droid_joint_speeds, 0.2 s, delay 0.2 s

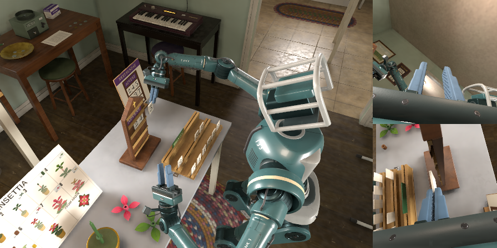R joints 100 30 -88 47 -57 85 -63, 627 -181 1006, 7 57 -82, 99 -14 -1, 3. L joints 57 71 -80 111 -125 -71 77, 431 222 1086, 24 -58 78, -82 30 48, 30. Torso joints 299. Base. Camera 212 730 1893, 18 -66 -73, -97 -26 0

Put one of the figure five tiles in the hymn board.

[0.00, -0.13, 0.00, -0.17, 0.00, 0.02, -0.03, 1.00, 0.00, 0.00, 0.00, 0.00, 0.00, 0.00, 0.00, 0.73, 0.000, 0.000, 0.000, 0.00]
